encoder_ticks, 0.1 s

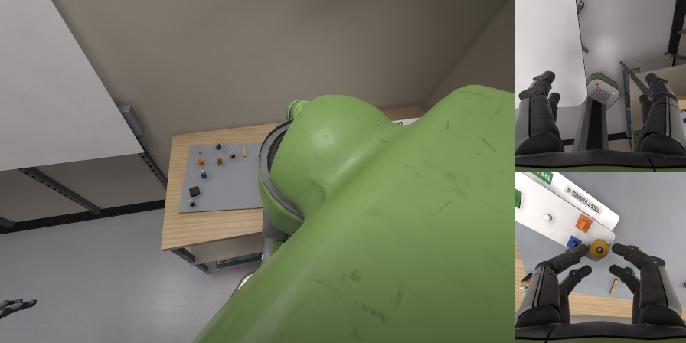R joints 66 -18 71 57 123 144 6, 243 -568 116, 0 0 -100, 64 77 0, 33, tips 18 -24 147, 18 25 147, -18 22 146, -18 -22 146. L joints 16 -3 76 45 107 163 -148, 515 322 202, 0 0 -100, 52 -85 0, 126, tips 18 74 147, 18 -74 147, -18 -74 147, -18 74 147. Torso joints 798. Base. Head -56 55. Camera 73 -61 774, 32 -47 -82, -83 -56 0
2803,1849,2858,2699,3443,3691,2115,33,18,-24,147,18,25,147,-18,22,146,-18,-22,146,2232,2019,2911,2558,3264,3902,362,126,18,74,147,18,-74,147,-18,-74,147,-18,74,147,798,0,0,2048,1410,2674

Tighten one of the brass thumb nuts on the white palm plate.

2803,1837,2879,2700,3437,3700,2091,33,19,-24,147,18,24,146,-18,24,147,-18,-24,146,2232,2018,2911,2558,3264,3902,362,126,18,74,147,18,-74,147,-18,-74,147,-18,74,147,798,0,0,2048,1411,2674
